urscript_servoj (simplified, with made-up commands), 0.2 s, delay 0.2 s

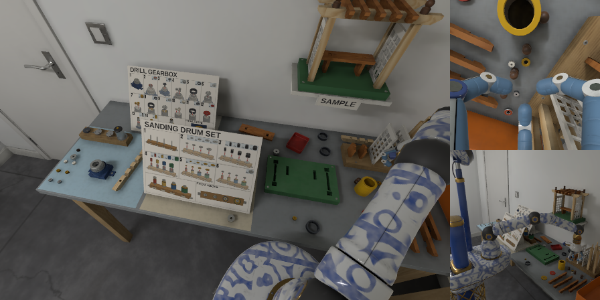R joints 30 64 -11 47 10 69 -36, 583 -360 106, 0 -1 -100, 100 -5 0, 33, tips 0 -25 133, 21 12 132, -21 12 132. Torso joints 581. Base. Camera 14 166 780, 61 13 -78, 20 -98 0
servoj([0.5245, 1.1194, -0.1923, 0.8178, 0.1747, 1.2104, -0.6238])
rq_move(196)
set_thumb([0.000, -0.025, 0.133])
set_index([0.021, 0.012, 0.132])
set_middle([-0.021, 0.012, 0.132])
set_torso([0.581])
set_base([0.000, 0.000, 0.0000])

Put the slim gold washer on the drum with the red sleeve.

servoj([0.5271, 1.1561, -0.1845, 0.8242, 0.1798, 1.1677, -0.6257])
rq_move(201)
set_thumb([0.000, -0.023, 0.132])
set_index([0.020, 0.012, 0.133])
set_middle([-0.020, 0.012, 0.133])
